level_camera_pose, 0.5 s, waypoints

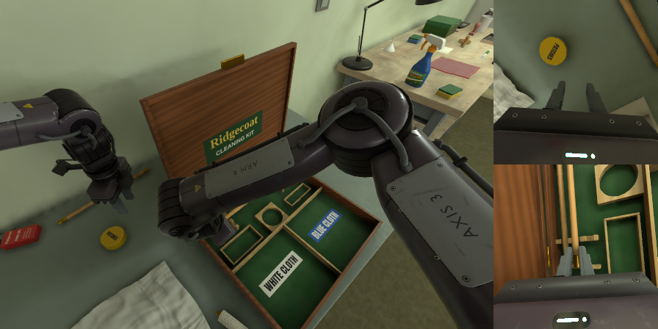R -67 566 336, 11 85 52, 65 33 -69, 11. L -321 518 358, 0 100 0, 0 0 100, 36. Base. Head 0 46. Camera 620, 0 72 69, 100 0 0
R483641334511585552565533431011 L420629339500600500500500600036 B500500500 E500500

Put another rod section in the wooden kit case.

R484642334511585552565533432007 L420630339500600500500500600036 E499500
